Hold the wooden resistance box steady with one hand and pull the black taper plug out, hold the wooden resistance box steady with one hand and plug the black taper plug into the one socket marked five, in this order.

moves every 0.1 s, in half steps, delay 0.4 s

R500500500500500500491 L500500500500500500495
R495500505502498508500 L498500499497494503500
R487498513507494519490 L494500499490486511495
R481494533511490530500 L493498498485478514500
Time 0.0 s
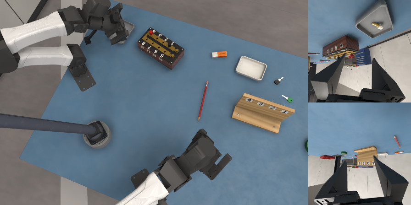C570 R541734291561568541438508578075 L461735418569563537476472593075

R480482554517490535491 L499486496481474517495
R476472582521488538500 L511478493481472515500
R473468603524488540491 L520476489479472515495
R471468628526484541500 L529476485478470518500
R472466651529482542491 L536478479476470518495
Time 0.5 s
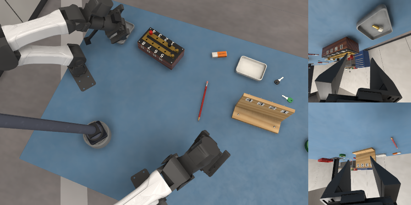C570 R540735294553573543436501577048 L462736418563568537472475593060

R472468667529482544500 L543480475476470520500
R471466678530482546491 L546484470475468523495
R471468690530480548500 L552490467475468524500
R469470697529480551492 L557494464475468524495
R466476700527480551500 L561500461473468525500
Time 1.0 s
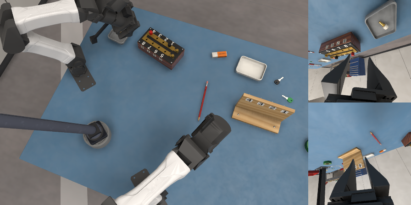C570 R536731315530577556431477568030 L470731415552578535463484592050

R457484697525478552494 L562504458469470526495
R451492691525478552500 L562506460469470524500
R449502681523478552495 L561508461471472523500
R452506670520480551500 L557512462473474523500
R456506661519482547500 L553512463473476523500
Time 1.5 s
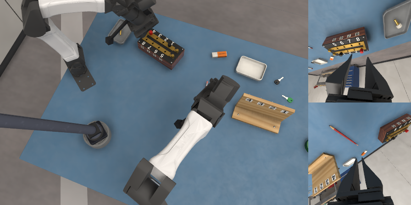C570 R532728349501574567433450555004 L484730409537588528452492588035

R461506647518482543500 L549516466475476523500
R466506632518482539500 L544518469476478520500
R472512616515484536500 L536520477479480517500
R478518598511488530500 L529524485483482514500
R482526572506492523500 L526522488
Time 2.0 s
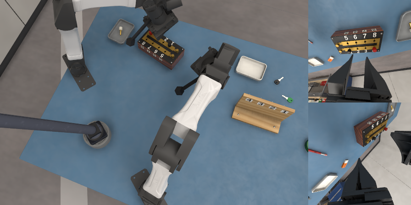C570 R526731379474564573443429542000 L498731405524595520441498581035

R486528546499496515500 L525518486491492504500
R490524529496498509500 L523512484494496501500
L517506486496498499500
hold
hold
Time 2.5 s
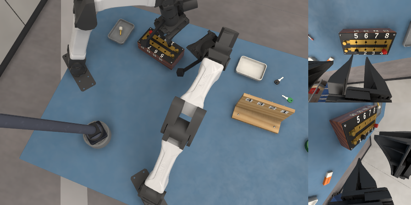C570 R523735396461555574452419534000 L505735403516598514435500576035

hold
R490512502496500507500 L509506496498500499497
R483514508499498513500 L513518501498498499500
R475514514503498520500 L518532506499496496500
R464520521508496523500 L522544513501494496500
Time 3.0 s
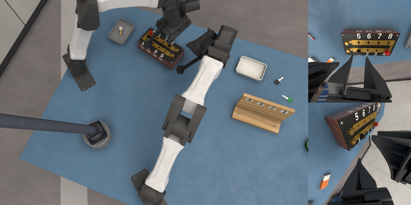C570 R524735398461554574452419534000 L506735402517598513434501575035

R458530522508494525500 L522552515503494497500
R466550514506494525500 L518544514505494495500
R483562506504496524500 L513530513506494490500
R496570501501498522500 L507526511
R501572498498500519500 L500522508
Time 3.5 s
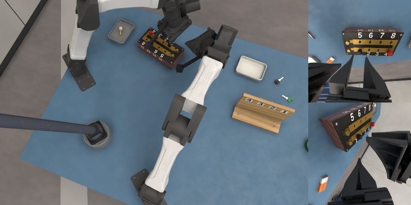C570 R521735399458550576457415532000 L507738403518597514434502575032

R499566496497500515500 L502512508
R503556495496500511500 L504500509504496491490
R503544495 L506492509
R503536495498500507500 L506486509504496491474
R502546491491502506500
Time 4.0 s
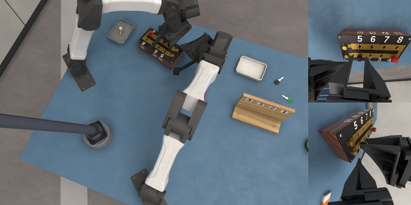C570 R519744400452545575465411531000 L507745403518597515433501574032

R501566485483504506500
R497602472471506507500
R494640456459508508500
R490676441446510507500
R487704427436512507500
R486708423433512506500
R486706423
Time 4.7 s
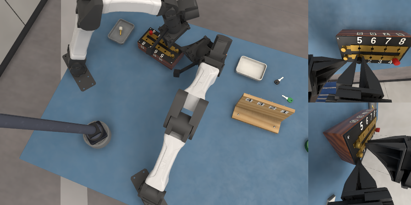C570 R519746400452544576467411531000 L507746403519597515433501574013

hold
R488704423
L504480507502500491500
L512458505502514483500
L521432501503530477500
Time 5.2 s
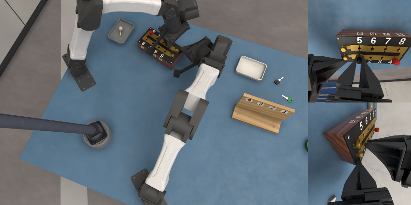C570 R519747400451543576468410531000 L507746403519597515433501574013

L526418496506548472500
L529408491509562469500
L529408491509570469500
L528408495511574469500
L533404498512574466500
L539412499513574468500
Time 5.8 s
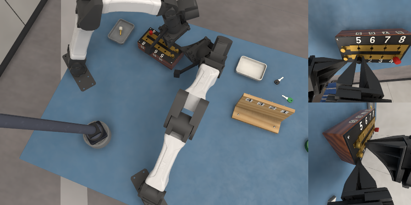C570 R519748400451543576468410531000 L507745403521597513441501581013

L532446496512572481500
L515478492509568494500
L506508492505558505500
L504526493502548510500
L504530493500534510500
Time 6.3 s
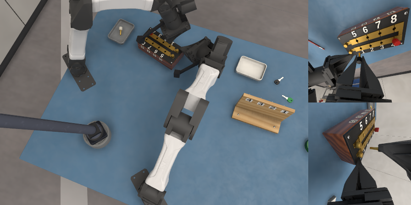C570 R519748400451543576468410531000 L510735403535593508475501597013

L504528493500524510500
hold
hold
R490682432439510504500 L487500487500502502500
R492664440447510502500 L471498480501498504500
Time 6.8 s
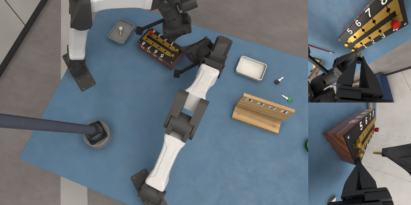C570 R519748400451543576468410531000 L511736403535594502502498600013

R492662442 L463498474502496501500
R492662442447508502500 L458496471503496497500
L463490474
L471488480504498493500
L482492486
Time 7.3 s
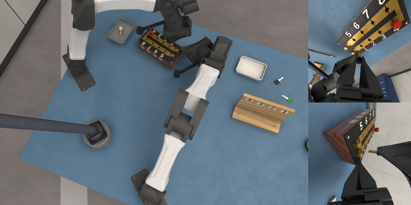C570 R519747400451543576468410530000 L509738402532595501505497600013

L490498492503498495500
hold
hold
hold
hold
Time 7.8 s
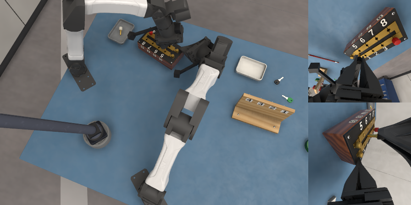C570 R519747400451543576468410530000 L501739397530595502506497600013

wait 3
L507506502504504499500
L510520506505510503500
L510526506505510505500
L510528506503508505500
L509530504501504506500
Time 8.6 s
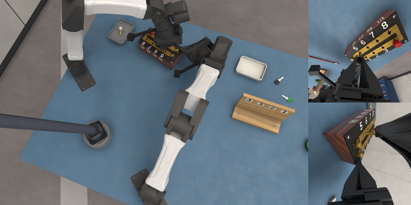C570 R519747400451543576468410530000 L501740397530595502505497600013

L509526504501504506500
L514528505
L520530507503504503500
L524530507502504500500
L528532506503502497500
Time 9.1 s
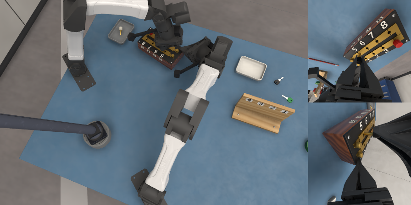C570 R519747400451543576468410530000 L501742397528596502508496600013

L530532505
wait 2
L516496508503496495500
L504464509502492491500
L502450510502490489500
L504448507502490489500
L505464505501492494500
L505488505500492500500
L502504501501496504500
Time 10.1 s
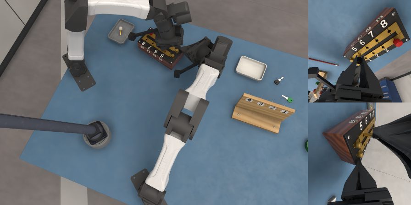C570 R519747400451543576468410530000 L502741398528596502508496600013

L501510498501498506500
L503510497
L503508497
L504506499501498504500
L504502499
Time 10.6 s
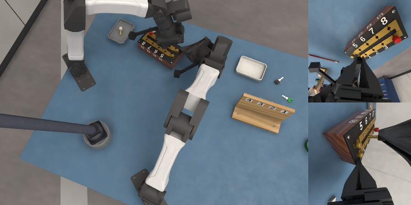C570 R519747400451543576468410530000 L503738398530595502505496600013

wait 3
L502504500501496504500
L500508498499496506500
L500510500
L500512500500498508500
L502514500
L502514501
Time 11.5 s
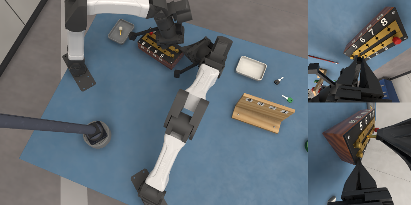C570 R519747400451543576468410530000 L502739397528596502505496600013

L502516500501498506500
L504516499501498506500
L508518500
L513518501501498504500
L518514500502498500500
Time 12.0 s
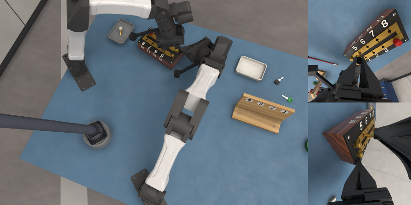C570 R519747400451543576468410530000 L502741397526597502505497600013

L523510501
L523504501
hold
hold
hold
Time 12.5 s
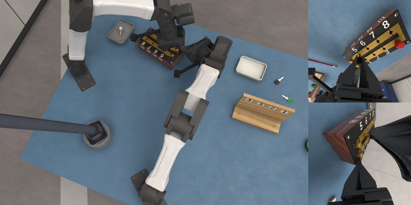C570 R519747400451543576468410530000 L502744397523597502505497600013

L510502500499500494500
L498510499497498497500
L482540500498490509500
L467574500499480521500
L452596497499466531500
L437612495497454540500
L439606494500444541500
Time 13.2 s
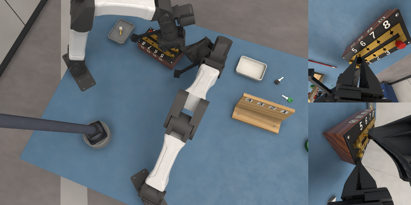C570 R519747400451543576468410530000 L502744397523597502504497600013

L443592495499440539500
L446588497499442539500
L448588498499450539500
L448588498499462537500
L451584500498472535500
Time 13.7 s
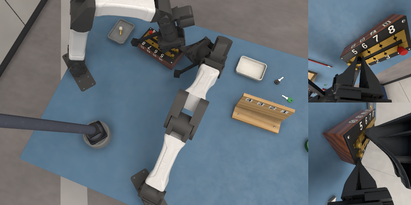C570 R519747400451543576468410530000 L502747397522597505487498599013

L463560501498480525500
L480534503499486515500
L497504503500490502500
L509480504502492493500
L512476505502492491500
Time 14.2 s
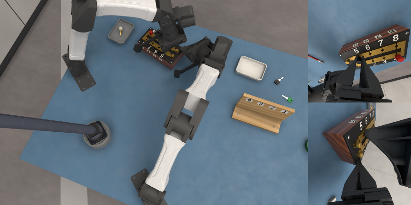C570 R519747400451543576468410530000 L502747397520598509467498594013

hold
hold
R496628456460508503500 L507490504501494496524
R499594469470504503500 L503498503501496498500
R497560478480502503500 L505500505
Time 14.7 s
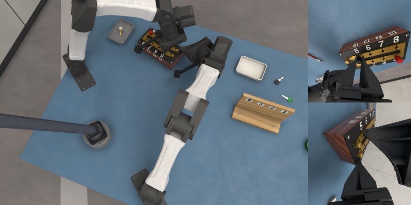C570 R519747400451543576468410530000 L502746397520597510464498593013

R497526486488500501500 L508498506503496495503
R501496487493500496500 L507486502505498488500
R507468486493502489500 L503470497507498480500
R509454479491502488500 L497452495508498473500
R514442472491500488510 L490432494511498469505
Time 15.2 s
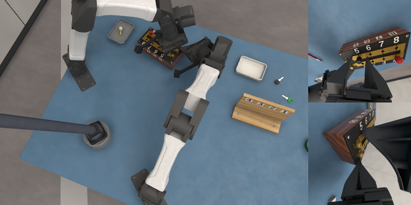C570 R519747400451542576468410529000 L502746397520597510463498593040

R516424465494498491509 L484420494512498462500
R521410460496498493516 L473418492512498462500
R530410452497498495500 L452428489512496464500
R535410450499500494523 L439438486512496466505
R536414454501500494500 L437452484511498469500
